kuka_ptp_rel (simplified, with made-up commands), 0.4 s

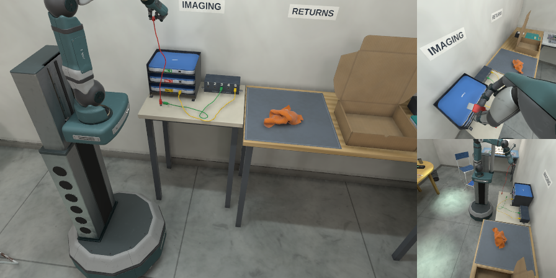R joints -65 -8 103 51 72, 232 447 1287, -39 51 -77, 92 17 -36, 6, tips 15 21 125, 21 44 118, 5 40 64. Torso joints 648. Base. Camera 628 -952 1740, -7 77 -64, 99 11 2

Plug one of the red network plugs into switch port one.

PTP_REL {A1 -2.45, A2 0.59, A3 3.69, A4 -4.32, A5 0.04}
GRIP(0.0)
